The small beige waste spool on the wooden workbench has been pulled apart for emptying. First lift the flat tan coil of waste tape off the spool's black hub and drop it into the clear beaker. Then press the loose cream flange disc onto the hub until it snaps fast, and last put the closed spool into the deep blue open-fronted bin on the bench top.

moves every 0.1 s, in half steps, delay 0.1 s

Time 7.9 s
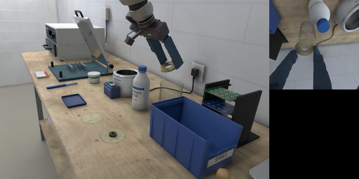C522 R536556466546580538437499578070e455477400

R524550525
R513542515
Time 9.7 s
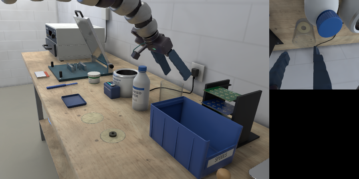C522 R540565470547579539438498579100e457486403

R471440484505520517500
R463434480506524520500
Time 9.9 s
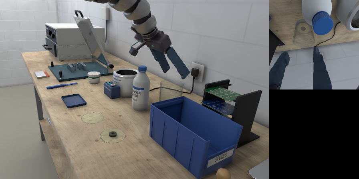C522 R537560469546580537444494583100e456481403

R456436477506528522500
R451446472506530522500
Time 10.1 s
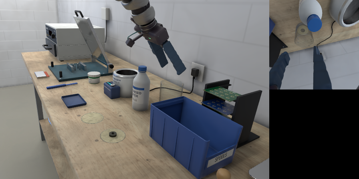C522 R532553467543583536453487587100e453474402

R443460468504530523500
R437468467504530523500
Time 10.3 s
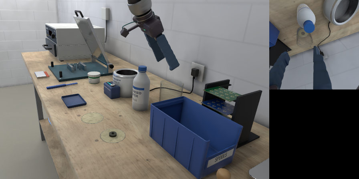C522 R528549465541584534461483591100e451471401

R430484463502530521500
R426492461502530521500
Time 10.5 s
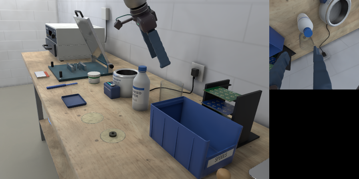C522 R520546461537588531477477594100e446461398

R420502460502530521500
R422502460502532521500
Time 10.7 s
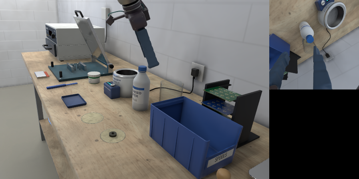C522 R511546457534590528489474596100e442456395

R426508461500532520500
R428512461498532520500
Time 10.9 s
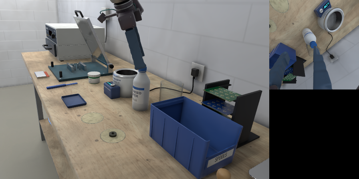C522 R505546454532591526499473596100e440454394

R436518465498532520500
R439528467498532520500
